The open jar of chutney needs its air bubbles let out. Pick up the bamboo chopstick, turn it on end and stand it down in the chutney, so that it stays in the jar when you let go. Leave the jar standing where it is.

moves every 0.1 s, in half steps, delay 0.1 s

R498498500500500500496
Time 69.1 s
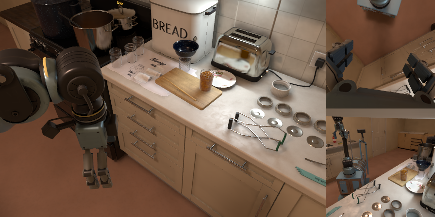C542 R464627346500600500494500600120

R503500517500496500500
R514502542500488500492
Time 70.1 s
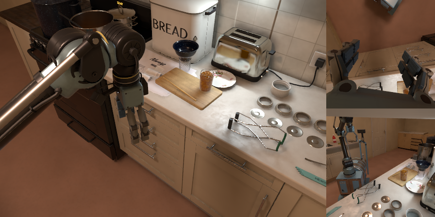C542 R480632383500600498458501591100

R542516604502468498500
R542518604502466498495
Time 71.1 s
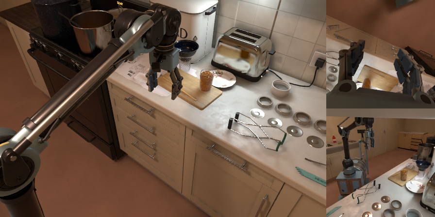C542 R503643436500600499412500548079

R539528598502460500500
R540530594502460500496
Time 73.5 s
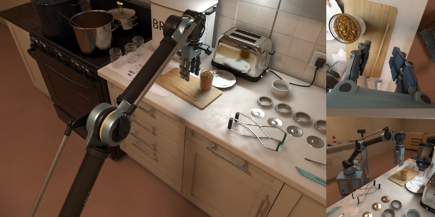C542 R533675504500600500426500432054

R477552512500508500500
R473566511500508500500
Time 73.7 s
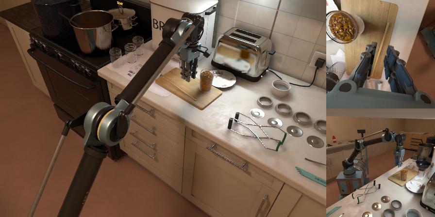C542 R531680505500600500425500434026

R477574512498506500500
R482576509498504500500
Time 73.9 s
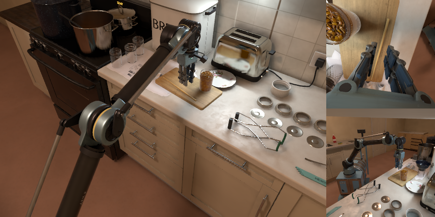C542 R529688506500600500423500436026

R489566506500504500500
R494548501
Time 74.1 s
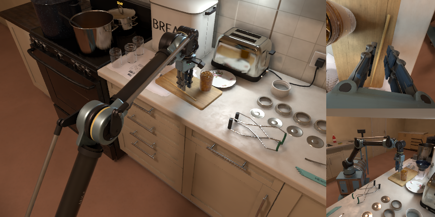C542 R527696507500600500422500437026

R496526499
R498508500
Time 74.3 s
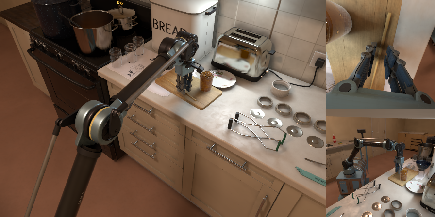C542 R527700507500600500422500438026

hold
R498498500
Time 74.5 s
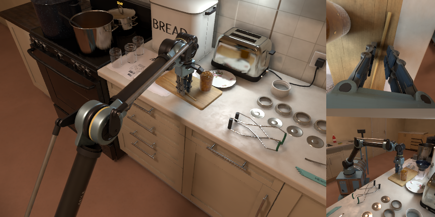C542 R527701507500600500422500438026

R498498500500500500492
R498500502
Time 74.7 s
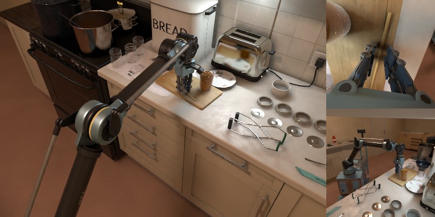C542 R527701507500600500422500438026

R497504504500500500488
R497508504
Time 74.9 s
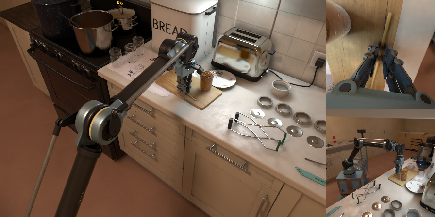C542 R527701507500600500422500438015

R498506502
hold
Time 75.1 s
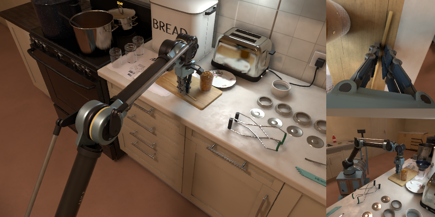C542 R527702508500600500422500438014

R498500500500500500486
hold
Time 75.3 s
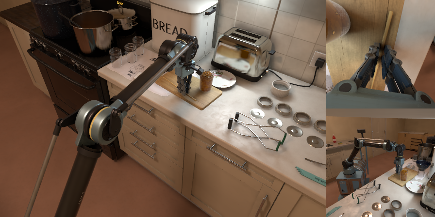C542 R527702508500600500422500438011

hold
hold
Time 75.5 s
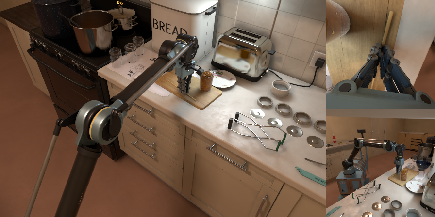C542 R527703508500600500422500438006

hold
R493486496
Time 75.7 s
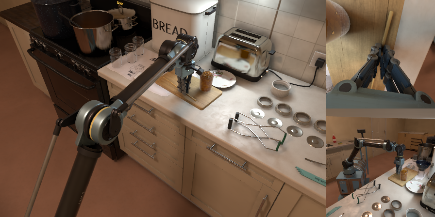C542 R527703508500600500422500438006

R486468491
R473442482497498495500
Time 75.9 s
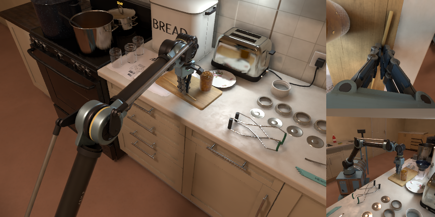C542 R527701507500600500422500438006

R463418472492494488500
R457402471488490479500
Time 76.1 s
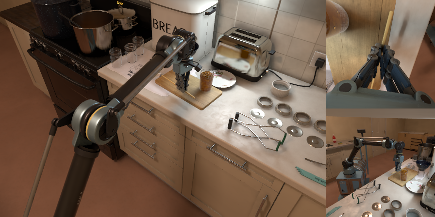C542 R524695505502600499422500437006

R459398473485488472500
R469402480482486468500
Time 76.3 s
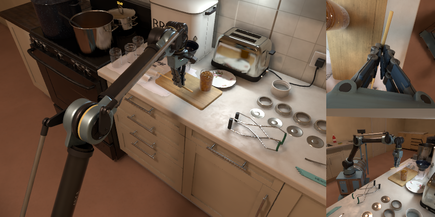C542 R520684502510599494425504434006

R484406487480484465500
R501412496480484465500
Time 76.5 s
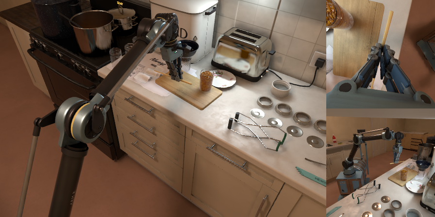C542 R517674500521597489429508430006

R515418505480486465500
R528424512480486467500
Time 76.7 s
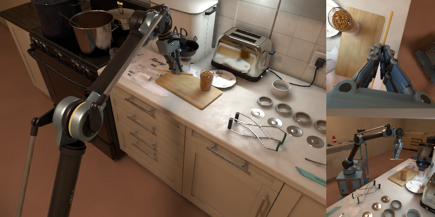C542 R517667499530594485433510427006

R537430518480486465500
R545436521480484465500
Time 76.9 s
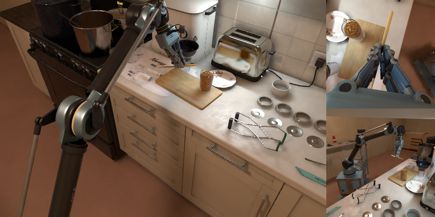C542 R521657501544588479439512422006

R552442525480484465500
R558448526482484466500
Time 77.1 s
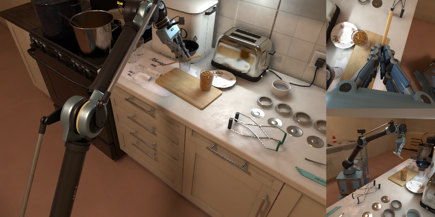C542 R526651503555580476445513418006

R560454528483484464500
R560458528481484463500
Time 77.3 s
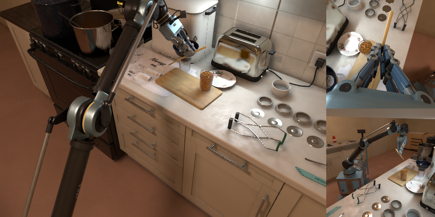C542 R532646505565572475451514414006

R560466528480484465500
R556470528480484465500
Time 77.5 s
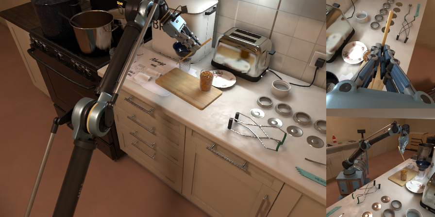C542 R537643508572565474456514411006

R552476525481484463500
R547482522481484463500
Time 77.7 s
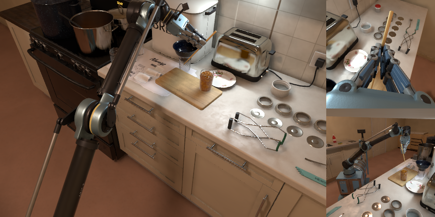C542 R544639511582551474464511407006

R542486517480484465500
R534492515482484468500
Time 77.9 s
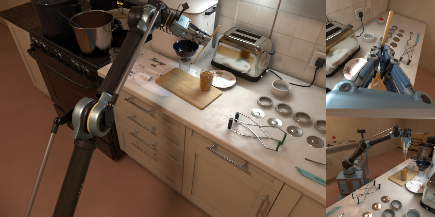C542 R549637513589539476470509405006

R524498511482484468500
R515502505484486470500
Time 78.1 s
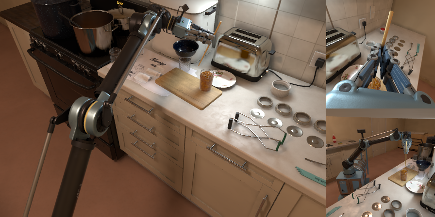C542 R553636514594527478476506403006

R508504502485488474500
R502504500491492484500
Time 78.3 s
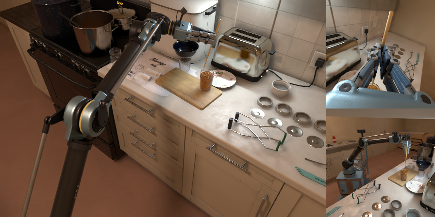C542 R555637515597516482481502402006

hold
hold
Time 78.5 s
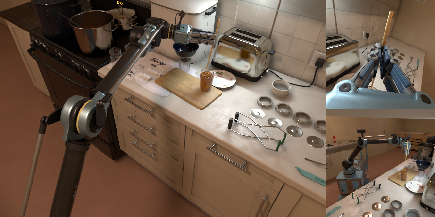C542 R555637515598510484484500401006

hold
hold
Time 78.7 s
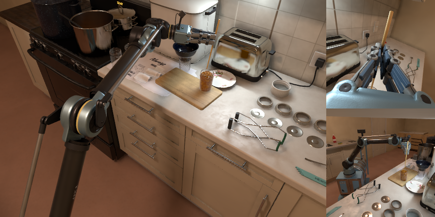C542 R555637515598511484484500401006

hold
R496496499
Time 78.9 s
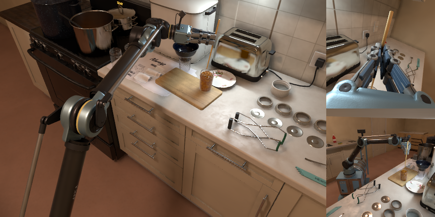C542 R555637515598511484484500401006

R494494501
hold
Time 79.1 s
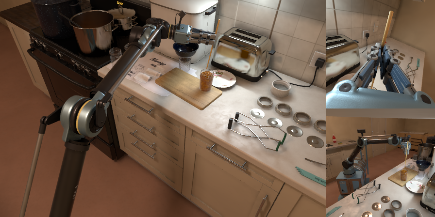C542 R555637515598511484483500401006

hold
hold
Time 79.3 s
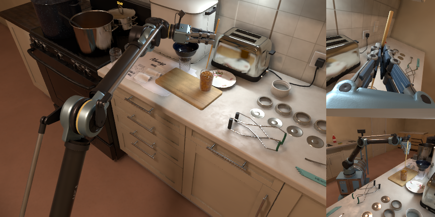C542 R554637515598511484483500401006

R498520500
R498544500
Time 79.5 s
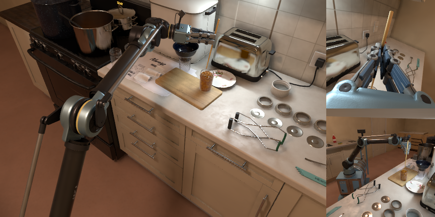C542 R554637515598511484483500401006

R498566500
R496578499
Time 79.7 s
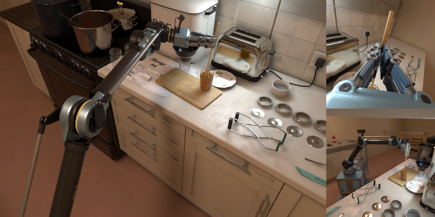C542 R554643515598510484484500401006

R496582499
R496576501
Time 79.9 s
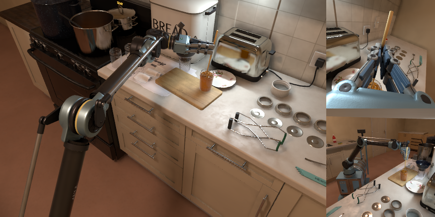C542 R554649515598510484484500401006

R496560501500500502500
R496544501
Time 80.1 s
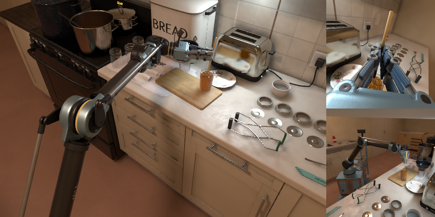C542 R554660515598510484484500401006

R496526499
R496514499
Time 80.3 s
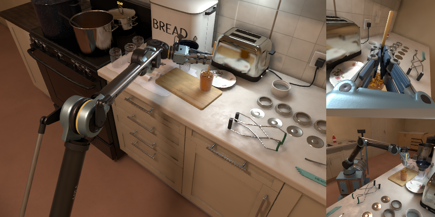C542 R554664515598510484484500401006

hold
hold
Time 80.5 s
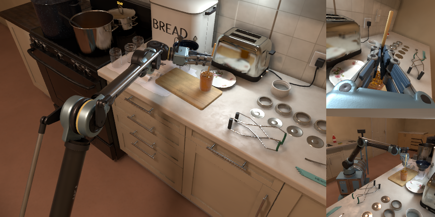C542 R554665515598510484484500401006

hold
R498498500500500500528
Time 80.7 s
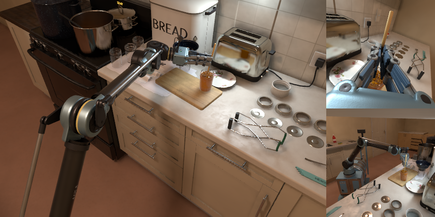C542 R554665515598511484484500401006

hold
hold
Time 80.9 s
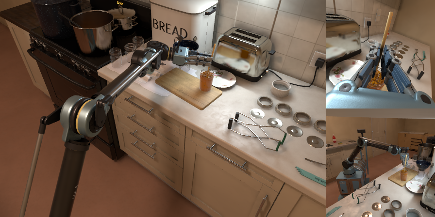C542 R554665515598511484484500401019

hold
R485494503500500500520
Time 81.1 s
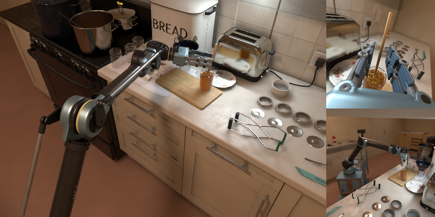C542 R554665515598511484484500401035

R458486506
R426476512500500498525
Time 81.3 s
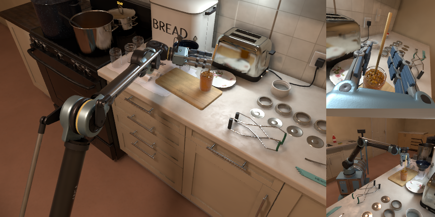C542 R552665515598511484484500401053

R403468515
R392466517500500500500
